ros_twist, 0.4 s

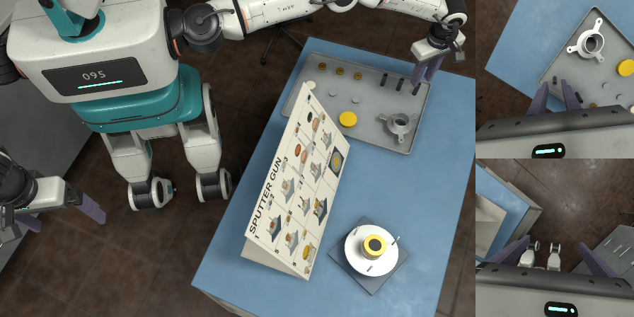R 433 -79 358, 0 0 -100, 0 -100 0, 128. L 26 829 83, 0 0 -100, 27 -96 0, 34. Base. Camera 726 337 1127, -44 -6 -89, 9 99 -12

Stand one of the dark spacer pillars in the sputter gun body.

right_twist: {linear: {x: 0.000, y: 0.000, z: 0.000}, angular: {x: 0.00, y: 0.00, z: 0.00}}
right_gripper: {position: 0.128}
left_twist: {linear: {x: -0.002, y: 0.001, z: -0.022}, angular: {x: 0.00, y: 0.00, z: 0.00}}
left_gripper: {position: 0.034}
cmd_vel: {linear: {x: 0.000, y: 0.000}, angular: {z: 0.000}}
